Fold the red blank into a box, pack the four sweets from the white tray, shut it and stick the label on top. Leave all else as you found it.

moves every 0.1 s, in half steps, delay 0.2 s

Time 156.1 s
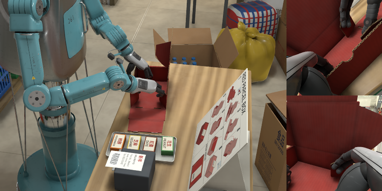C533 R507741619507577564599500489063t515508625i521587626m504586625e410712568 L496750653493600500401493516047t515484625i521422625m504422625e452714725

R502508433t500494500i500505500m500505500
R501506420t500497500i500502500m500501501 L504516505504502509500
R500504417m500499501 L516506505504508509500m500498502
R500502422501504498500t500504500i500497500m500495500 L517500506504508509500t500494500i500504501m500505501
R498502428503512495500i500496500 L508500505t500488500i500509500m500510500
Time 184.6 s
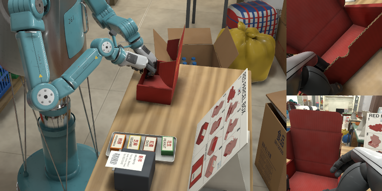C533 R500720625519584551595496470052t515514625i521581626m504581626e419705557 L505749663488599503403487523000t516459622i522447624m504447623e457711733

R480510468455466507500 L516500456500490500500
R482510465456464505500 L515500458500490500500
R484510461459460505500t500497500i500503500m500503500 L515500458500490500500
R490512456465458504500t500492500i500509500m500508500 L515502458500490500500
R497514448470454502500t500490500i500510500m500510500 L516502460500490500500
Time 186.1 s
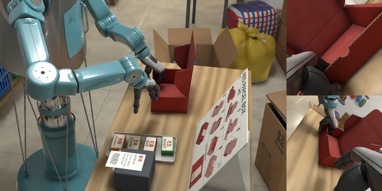C533 R504729579500600500551500586093t515493624i521601626m504601626e428674534 L511749646487599501401487509000t516459622i522447624m504447623e461711713

R527512432500442500500
R525510435500448500500
R516506460498466499500 Lm501510494
R504504486
R499502497497498501500
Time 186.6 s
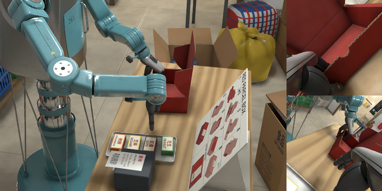C533 R511731563500600501507499600093t515493624i521601626m504601626e443674541 L511749646487599501401487509000t516459622i522447624m505447623e461711713

hold
hold
hold
hold
R497500501 L500498500
L497498501
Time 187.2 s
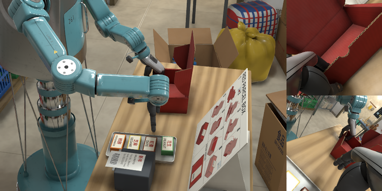C533 R511731563500600500506500600093t515493624i521601626m504601626e444674542 L511749646487599501401487509000t516459622i522447624m506447623e461711713

R498498499
hold
R500500500
hold
B504497500
B513490500
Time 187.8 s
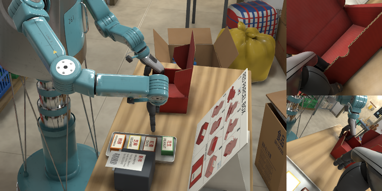C533 R510731563500600500506500600093t515493624i521601626m504601626e443674541 L511748646487599501401487509000t516459622i522447624m506447623e461711713

B524481500
B531476499
B528477499
B517486500
hold
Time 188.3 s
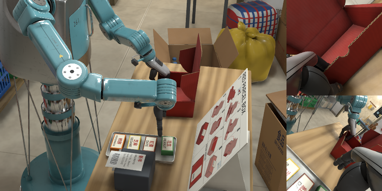C533 R519732552500600500507500600093t515493624i521601626m504601626e453674530 L520749635487599501401487509000t516459622i522447624m506447623e471711701

hold
Lt505468481
hold
hold
hold
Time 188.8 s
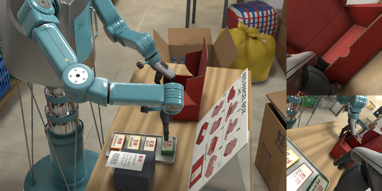C533 R521731550500600500507500600093t515493624i521601626m504601626e454674529 L522748633487599501401487509000t517459622i522447624m506447623e472711700

hold
R503524499 Lt502483493i498511495m499505497
R504546500500502500500 Lt500499500i500501500m500501500
R504556500 Lt500501500i500499500m500499500
R504552500500502500500 Lt500501500i501498500m501498500
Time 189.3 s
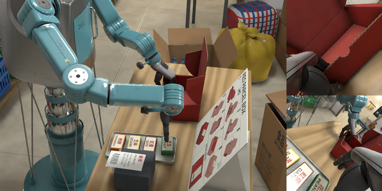C533 R521735550500600500507500600093t515493624i521601626m504601626e455676530 L522748633487599501401487510000t517459623i521447624m505447623e472711700

R502550501 Lt500501499
R500544500 Lt500502500i500498500m500497500
R500526500 Lt500510501i500490501m500491501
Lt499513501i500487501m499487501
Lt499511501m499489501
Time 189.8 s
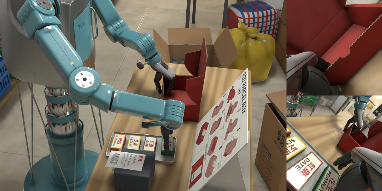C533 R522747550500600501508500600093t515493624i521601626m504601626e457680535 L522748633487599501401487509005t516463623i522443624m506443624e472711700

Rt500502500i500498500m500498500
Rt500507500i500493500m500492500 Li499498500
Rt500511500i500489500m500489500
Rt500508500i500493500m500495500 Lt500501500
Rt500502500i500501500m500501500 Li500499500
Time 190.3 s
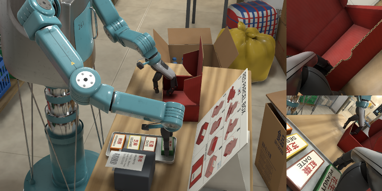C533 R522748550500600500508500600079t515500625i521593626m504594626e457680535 L522748633487599501401487509030t516476624i521431625m505431625e472711700

Rt500507501i500498501m500499500 Lm499499500
Rt501512501i500494501m500497500
Rm500496500
Rt500511500i500492500m500494499
hold
Rm500495500
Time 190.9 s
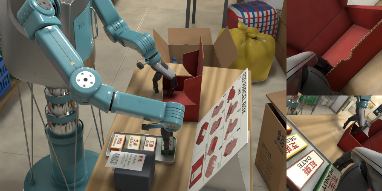C533 R522748550500600500508500600076t515502625i521593626m504594626e457680535 L522748633487599501401487509031t516476624i521430625m504430625e472711700

hold
hold
R500470500 L500466500
R501442503500502500500 L500432500
R497430508500512500500 L500416500
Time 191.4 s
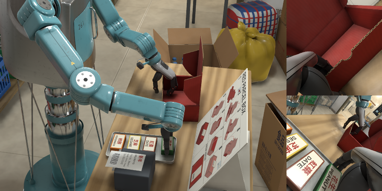C533 R522747550500600500508500600076t515502625i521592626m504593625e457680534 L521748633487599502401487509031t516476624i521430625m504430625e473711700

R495438518500522500500 L500420507500498500500t500504500i500497500m500497500
R492452531500536500500e453486463 L504430531500492496500t500509500i500491500m500491500
R489468543500548500500e447488464 L507444559501488491500t500510500i500490500m500491500
R488480549500554500500 L511460583500482488500
R489484550502554501500 L513474591498482489500t500501500i500499500m500499500
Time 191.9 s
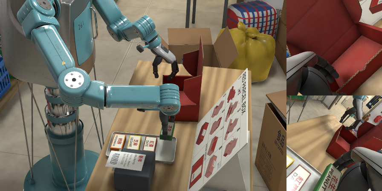C533 R521732555500600499528501596076t515502625i521592626m504593625e446675525 L522728637490599501401490506043t515482624i521424625m504424625e477708701

R488486549503554499500 L525478592487492494500t500505500i500496500m500495500e487500584
R488488549503554499500 L534480584472504499500t500509500i500492500m500491500e483496598
R488488552502554501500 L540482564462518504500
R490488553502554501500 L541486543458528506500
R491488558500556500500 L541488529457530508500
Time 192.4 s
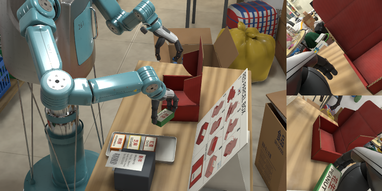C533 R518728568500600499570501571076t515502625i521592626m504593625e438675521 L528721659495599486400495501062t515492624i521415625m504414625e472708723

R493490567500554500500 L540490523456532510500
R498490582501552498500 L540492519456532510500
R505492593501548498500 L541494517454532509500
R509494601501540498500 L541494517454532509500
R512498605500530500500 L540494516458530506500
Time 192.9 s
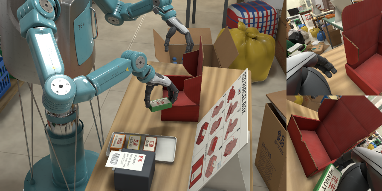C533 R516725586500600500595500530076t515502625i521592626m504593625e443685529 L539718665478585453406494532068t515495624i521412625m504412625e472704734

R514500608500526500500 L525494509473518504500
R515502607500524500500
R519502604500522500500e559522604
R527502600500520500500e556510602 L497502501500500500500
R544504580500514500500
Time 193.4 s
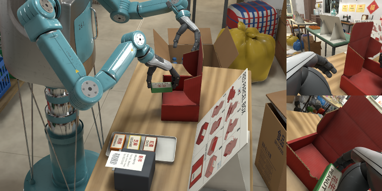C533 R520725614500600500600500503076t515502625i521592626m504593625e460696555 L545716667466571438413500549068t515495624i521412625m504412625e476702733

R558506558500508500500
R570508540
R568508527
R545504515
hold
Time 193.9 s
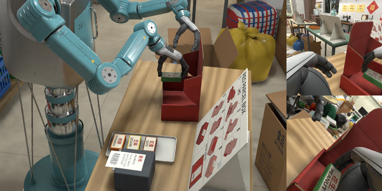C533 R533727632499600500600501494076t515502625i521592626m504593625e470694574 L545716667465571438413500549068t515495624i521412625m504412625e475702733

hold
hold
R503526499
R504552498500502500500
R503564499
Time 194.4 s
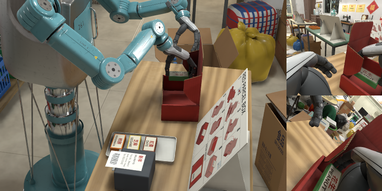C533 R537727633500600500600500494076t515502625i521592626m504593625e471693575 L545716667465571438413500549068t515495624i521412625m504412625e475702733

R502560501
R499556502e489510502
R499548502
R501538503
R500526504
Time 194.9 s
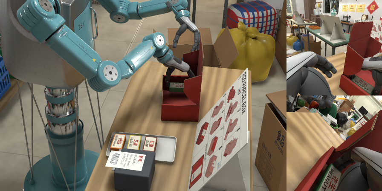C533 R538744633500600500600500493076t515502625i521592626m504593625e467697577 L545716667466571438413500549068t515495624i521412625m504412625e475702733

R501512503
hold
hold
R499500502t501509501i500495501m500497500
Rt500503500i500498500m500499500
Rt500499500i500501500m500501500
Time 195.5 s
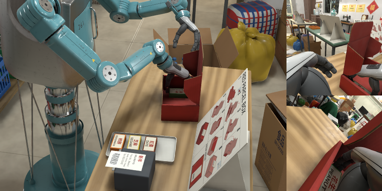C533 R538748634500600500600500493076t515502625i521592626m504593625e467698578 L545716667465571438413500549068t515495624i521412625m504412625e475702733

Rt500499500i500501500m500501500
Rt500498500i500502500m500502500
Rt500498500i500502500m500503500
Rt500496500i500504500m500505500
Rt500496500
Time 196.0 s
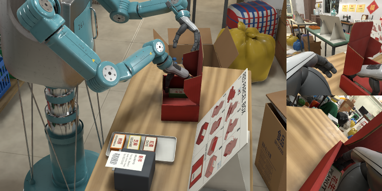C533 R538748634500600500600500493081t515499624i521595626m504595625e467698578 L545716667465571438413500549068t515495624i521412625m504412625e475702733

Ri500502500
Ri500501500
R500494500
R500466500
R501436498
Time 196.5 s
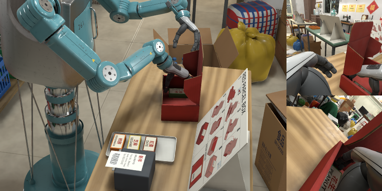C533 R538747634500600500600500493089t515495624i521599626m504599625e467698578 L545716667465571438413500549068t515495624i521412625m504412625e475702733

R498422499
R488424497
R456444484e495496466
R425468469t500498500i500502500m500502500e475510446
R414488445500494500500
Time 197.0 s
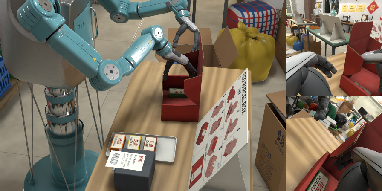C533 R534730632500600500600500493089t515495624i521599626m504599625e469695573 L545716667465571438413500549068t515495624i521412625m504412625e475702733

R426496422499488502500
R450500397499480502500
R472502380499476502500
R483502373499474502500e434456377
R485502374499472502500e432442383
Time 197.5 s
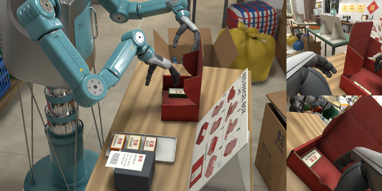C533 R518728610501600500600499506093t515493624i521601626m504601625e454696548 L545716667465571438413500549068t515495624i521412625m504412625e475702733

R485502382501464503500
R483502392502456501500
R486502410500450500500
R488504426500446500500
R490506441502446501500 L500500500
